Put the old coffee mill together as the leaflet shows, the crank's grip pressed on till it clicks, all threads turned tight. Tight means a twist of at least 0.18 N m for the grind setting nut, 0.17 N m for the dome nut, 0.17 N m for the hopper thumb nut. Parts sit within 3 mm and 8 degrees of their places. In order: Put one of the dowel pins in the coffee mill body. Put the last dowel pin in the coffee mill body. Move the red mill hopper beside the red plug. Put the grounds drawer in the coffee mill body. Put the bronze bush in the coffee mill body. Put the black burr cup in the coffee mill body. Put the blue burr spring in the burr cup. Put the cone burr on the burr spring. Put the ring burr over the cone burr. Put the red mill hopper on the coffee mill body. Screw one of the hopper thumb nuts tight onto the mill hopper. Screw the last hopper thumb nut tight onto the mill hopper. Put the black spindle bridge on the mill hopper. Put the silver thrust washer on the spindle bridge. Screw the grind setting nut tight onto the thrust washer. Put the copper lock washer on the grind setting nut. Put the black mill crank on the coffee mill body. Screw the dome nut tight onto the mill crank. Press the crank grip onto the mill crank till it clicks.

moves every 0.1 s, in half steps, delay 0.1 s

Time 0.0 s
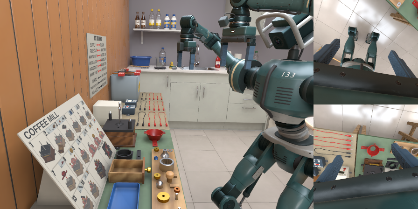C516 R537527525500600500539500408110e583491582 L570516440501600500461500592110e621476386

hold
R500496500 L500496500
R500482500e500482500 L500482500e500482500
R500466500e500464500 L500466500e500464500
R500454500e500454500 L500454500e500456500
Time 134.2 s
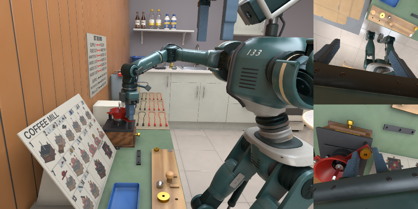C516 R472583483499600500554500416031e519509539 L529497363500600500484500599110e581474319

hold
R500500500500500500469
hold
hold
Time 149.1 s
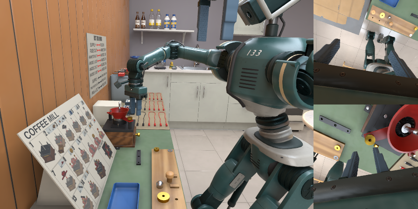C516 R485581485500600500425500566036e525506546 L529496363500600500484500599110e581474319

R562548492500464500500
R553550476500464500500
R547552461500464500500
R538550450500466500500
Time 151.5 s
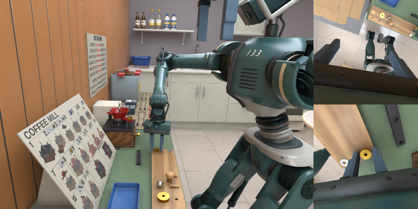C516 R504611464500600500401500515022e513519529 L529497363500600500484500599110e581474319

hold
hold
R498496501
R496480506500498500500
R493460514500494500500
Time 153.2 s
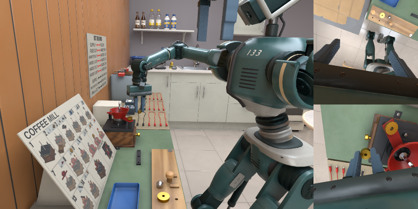C516 R478576500500600500414501449021e531505552 L529497363500600500484500599110e581474319

R429450527501464502500
R423452523501464502500e471480467
R422456520502464499500
R423464519502466499500
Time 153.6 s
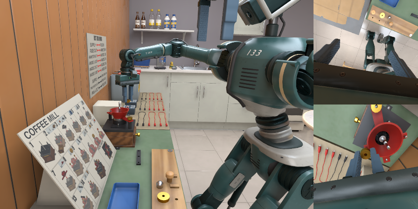C516 R460564507501600501433501426021e525501545 L529496363500600500484500599110e581474319

R425480518501466502500
R427494517501468502500
R439516515501474502500
R454536510501480502500
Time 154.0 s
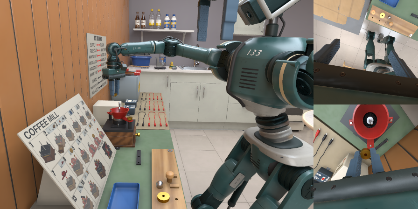C516 R447561510501600501450501413021e517503534 L529496363500600500484500599110e581474319

R472560510501486502500
R484572504
R494560502501498502500
R498540501
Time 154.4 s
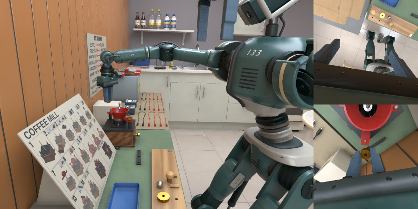C516 R441575511501600501458501409021e514510530 L529497363500600500484500599110e581474319

R500520500500500500500
hold
hold
hold
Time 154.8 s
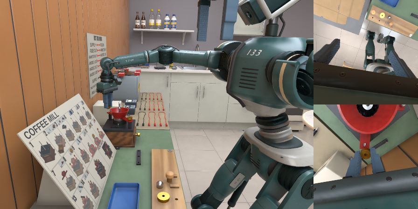C516 R441578511500600501458501409021e513511529 L529497363500600500484500599110e581474319

R502500499
R504504498
R507506497
R509506496
R507506497
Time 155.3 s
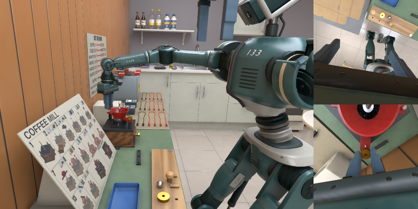C516 R443580510500600501458501409021e514511531 L529497363500600500484500599110e581474319

R506508498
R506510498
R502510499
R500510500
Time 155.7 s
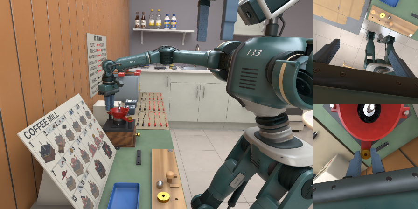C516 R444581510500600501458501409021e514512532 L529497363500600500484500599110e581474319

R500512500
R500510500
R500500500
hold
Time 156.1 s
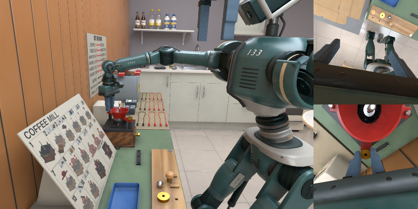C516 R444582510500600501458501409021e514512531 L529497363500600500484500599110e581474319

hold
hold
hold
hold
R500500500500544500500
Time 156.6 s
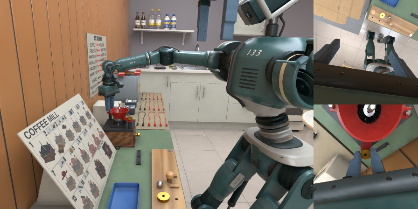C516 R444582510500600501458501409021e514512532 L529497363500600500484500599110e581474319

R500500500500588500500
R500502500500604500500
R500502500500600500500
R500502500500576500500
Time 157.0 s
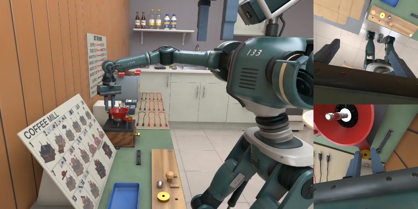C516 R444582510500600501406501465021e514512531 L529496363500600500484500599110e581474319

R500502500500550500500
R500502500500538500500
R500502500500534500500
R499502498500534500500
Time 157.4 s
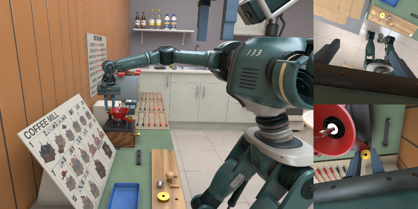C516 R444582510500600501400501491021e514512531 L529497363500600500484500599110e581474319

R499500498500540500500
R499500498500566500500e501490497
R501502497500592500500
R501502497500604500500
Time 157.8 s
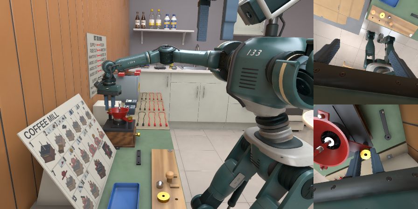C516 R444582510500600501412500548021e514511531 L529497363500600500484500599110e581474319

R499502498500606500500
R499502498500606500500
R499502498500604500500
R499502498500604500500
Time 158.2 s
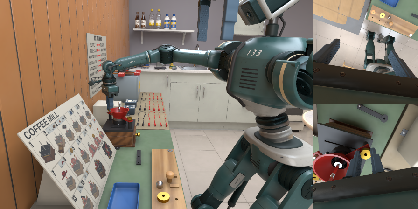C516 R444582510501600501464499593021e514510531 L529496363500600500484500599110e581474319

R499500498500606500500
R499502498500608500500e498490494
R499502498500606500500
R499502498500606500500
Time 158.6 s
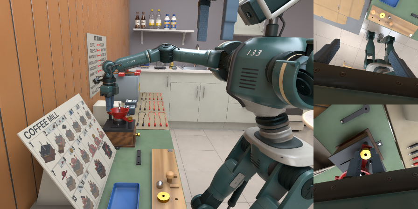C516 R444582510500600501542499591021e514508530 L529497363500600500484500599110e581474319

R497502499500606500500
R497500499500606500500
R497500499500606500500
R497502499500606500500
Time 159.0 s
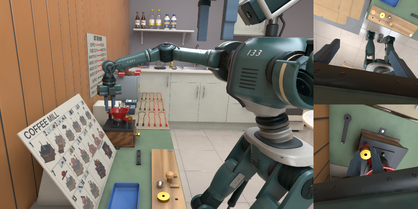C516 R444582510500600501594499533021e514508530 L529496363500600500484500599110e581474319

R497502499500606500500
R497500499500606500500
R498500501500606500500
R498500501500608500500
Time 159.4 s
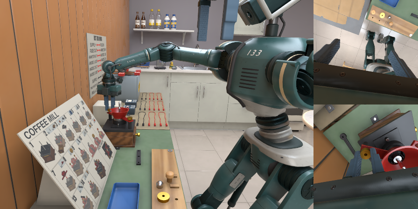C516 R444582510500600501589500455021e514507529 L529496363500600500484500599110e581474319

R498500501500600500510
R498500501500562500500
hold
hold
